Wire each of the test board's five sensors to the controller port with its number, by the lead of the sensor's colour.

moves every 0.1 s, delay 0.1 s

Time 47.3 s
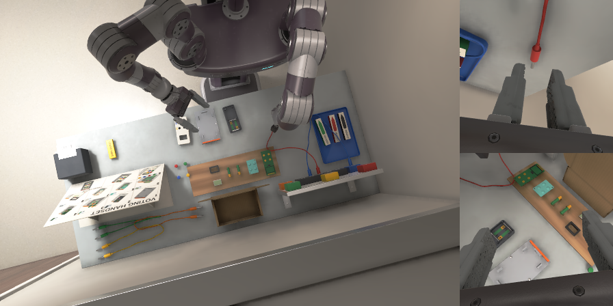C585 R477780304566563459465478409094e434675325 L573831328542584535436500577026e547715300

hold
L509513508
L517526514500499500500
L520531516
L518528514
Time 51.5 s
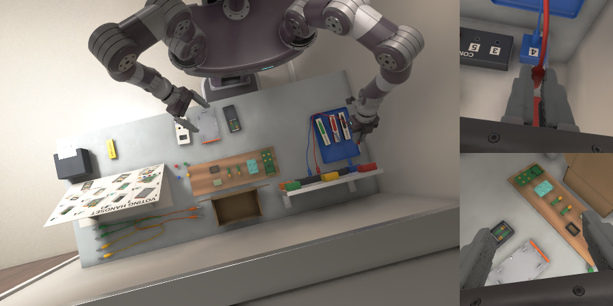C585 R477780304566563459465478409094e434675325 L626803287513583447597499523012e606688331

L500498498
L504496485500500501500
L507494473
L506496474500500501500
L504497481
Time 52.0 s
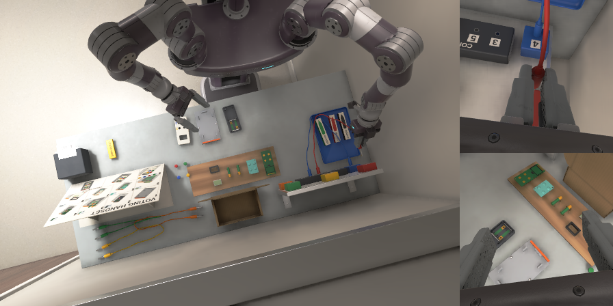C585 R477780305566563459465478409094e434675325 L628801281513584447597500523012e605688328

L503498487
L503498488
L503499488
L504499487
L504498487
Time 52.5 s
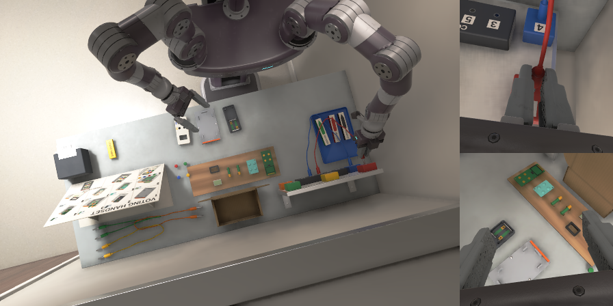C585 R477780305566563459465478409094e434675325 L630801272512584447597501524012e604690323

L504498485
L504498484
L505498483
L505498484
L504498486
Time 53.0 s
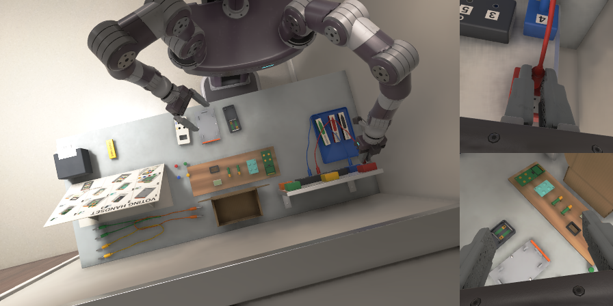C585 R477780305566563459465478409094e434675325 L631801268512585448597501524012e604691321

L504498486
L504498487
L503498492
L501498497
L500499500
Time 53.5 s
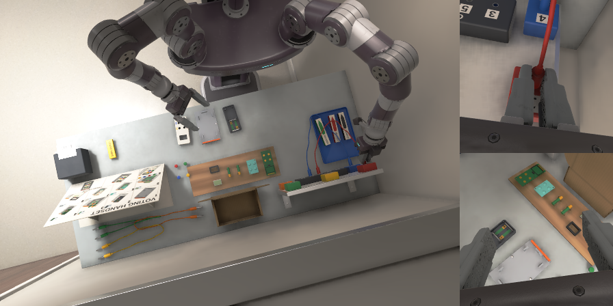C585 R477780305566563459465478409094e434675325 L631801268512585448597501524012e604691321

L499499502
L499499502
hold
hold
L499499502500501500514
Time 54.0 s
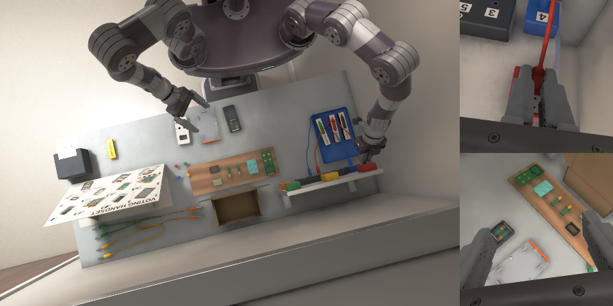C585 R477780304566563459465478409094e434675325 L631801268513584447597501524012e604690322

hold
L500499502499500500500
hold
L494491505500502500500
L485477512500505500500
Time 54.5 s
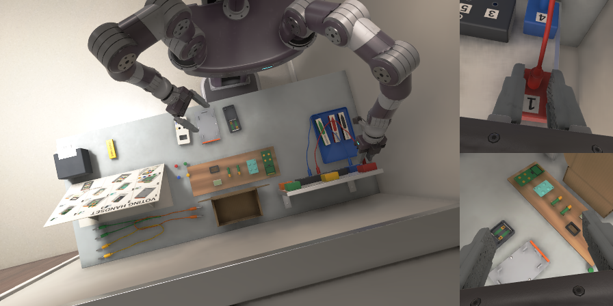C585 R477780304566563459465478409094e434675325 L630800269512583446598501522026e604689323

L472469514499509500500
L457472509498515500500
L448478504498520500500
L445481501498522500500
L445482496498522501500
